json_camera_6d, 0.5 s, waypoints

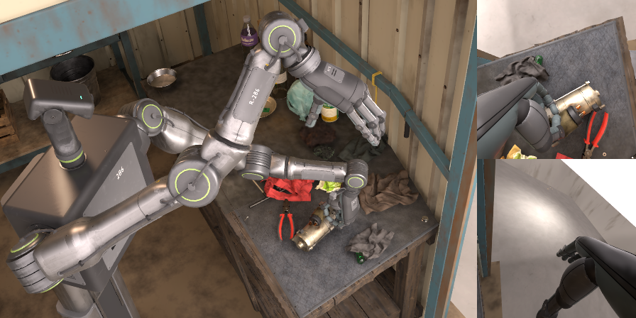R 213 -69 1212, 12 71 69, 94 15 -32, 114, tips 18 -13 147, 25 124 148, 5 125 149, -15 125 145, -33 123 122. L 305 199 2086, -55 22 80, -53 -83 -14, 0, tips 21 -45 127, 22 -65 129, 8 -53 75, -12 -51 67, -26 -50 61. Camera 1727, -13 -71 -70
{"right": {"position": [0.213, -0.069, 1.212], "rotation": [0.329, -0.690, 0.645, 0.936, 0.149, -0.318], "gripper": 0.114, "thumb": [0.018, -0.013, 0.147], "index": [0.025, 0.124, 0.148], "middle": [0.005, 0.125, 0.149], "ring": [-0.015, 0.125, 0.145], "little": [-0.033, 0.123, 0.122]}, "left": {"position": [0.305, 0.199, 2.086], "rotation": [-0.638, 0.508, -0.579, -0.535, -0.833, -0.142], "gripper": 0.000, "thumb": [0.021, -0.045, 0.127], "index": [0.022, -0.065, 0.129], "middle": [0.008, -0.053, 0.075], "ring": [-0.012, -0.051, 0.067], "little": [-0.026, -0.050, 0.061]}}

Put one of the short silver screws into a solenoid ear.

{"right": {"position": [0.213, -0.069, 1.212], "rotation": [0.329, -0.691, 0.644, 0.936, 0.148, -0.319], "gripper": 0.114, "thumb": [0.018, -0.013, 0.147], "index": [0.025, 0.124, 0.148], "middle": [0.005, 0.125, 0.149], "ring": [-0.015, 0.125, 0.145], "little": [-0.033, 0.123, 0.122]}, "left": {"position": [0.309, 0.202, 2.087], "rotation": [-0.612, 0.493, -0.618, -0.464, -0.857, -0.225], "gripper": 0.000, "thumb": [0.021, -0.053, 0.124], "index": [0.024, -0.057, 0.125], "middle": [0.008, -0.054, 0.075], "ring": [-0.012, -0.051, 0.067], "little": [-0.026, -0.049, 0.061]}}
